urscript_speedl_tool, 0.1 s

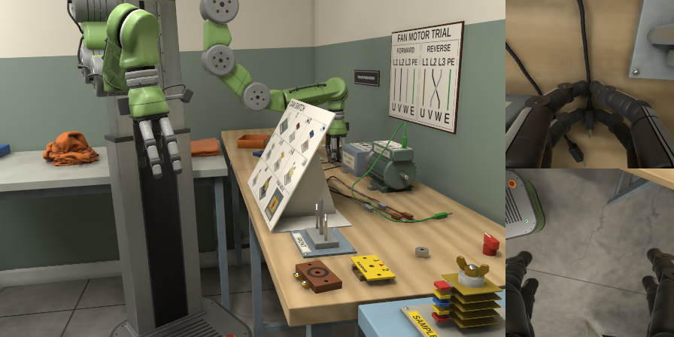R -191 186 811, 9 99 -3, 42 -7 -90, 126, tips 18 -74 147, 18 74 147, -18 74 147, -18 -74 147. L 297 365 1569, 0 100 0, -16 0 99, 0, tips 18 6 148, 18 -9 148, -18 -13 147, -18 14 147. Base. Camera 381, -1 24 97, 100 4 0

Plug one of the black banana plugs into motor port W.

speedl(in_tool([0.000, 0.000, 0.000, 0.00, 0.00, 0.00]), a=5) # right
rq_move(0) # right
set_thumb([0.000, 0.000, 0.000]) # right
set_index([0.000, 0.000, 0.000]) # right
set_middle([0.000, 0.000, 0.000]) # right
set_ring([0.000, 0.000, 0.000]) # right
speedl(in_tool([0.000, 0.000, 0.000, 0.00, 0.00, 0.00]), a=5) # left
rq_move(255) # left
set_thumb([0.000, -0.141, -0.118]) # left
set_index([0.000, 0.179, -0.188]) # left
set_middle([0.000, 0.181, -0.180]) # left
set_ring([0.000, -0.191, -0.171]) # left
set_base([0.000, 0.000, 0.00])
